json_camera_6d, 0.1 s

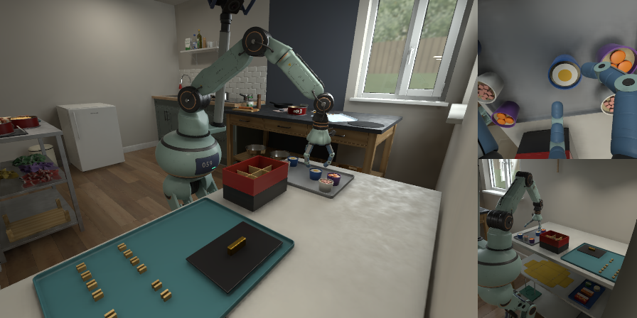R 328 13 993, 0 92 38, 6 38 -92, 115, tips 0 -113 126, 36 21 147, -36 21 147. Base. Camera 1194, 0 -94 -33
{"arm": {"position": [0.328, 0.013, 0.993], "rotation": [0.998, -0.019, 0.059, 0.062, 0.381, -0.922], "gripper": 0.115, "thumb": [0.000, -0.113, 0.126], "index": [0.036, 0.021, 0.147], "middle": [-0.036, 0.021, 0.147]}, "base": [0.000, 0.000, 0.000]}

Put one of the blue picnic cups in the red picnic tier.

{"arm": {"position": [0.329, 0.017, 0.995], "rotation": [0.998, -0.020, 0.059, 0.063, 0.381, -0.922], "gripper": 0.114, "thumb": [0.000, -0.112, 0.126], "index": [0.036, 0.021, 0.147], "middle": [-0.036, 0.021, 0.147]}, "base": [0.000, 0.000, 0.000]}
